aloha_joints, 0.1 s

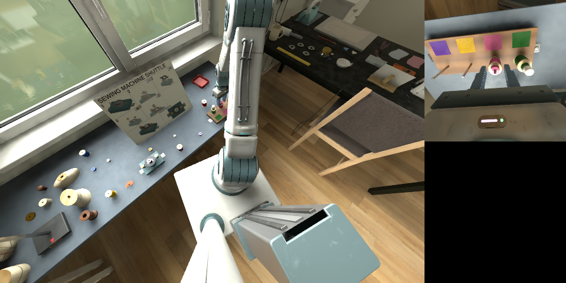R joints 26 40 5 112 -7 27 -33, 498 -177 74, 1 0 -100, -29 96 -1, 38. Torso joints 535. Base. Camera -21 124 764, 39 -18 -91, -42 -91 0
[0.456, 0.706, 0.089, 1.958, -0.125, 0.472, -0.577, 0.35, 0.535, 0.000, 0.000, 0.000]

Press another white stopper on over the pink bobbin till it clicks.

[0.448, 0.656, 0.095, 1.972, -0.118, 0.509, -0.569, 0.35, 0.535, 0.000, 0.000, 0.000]
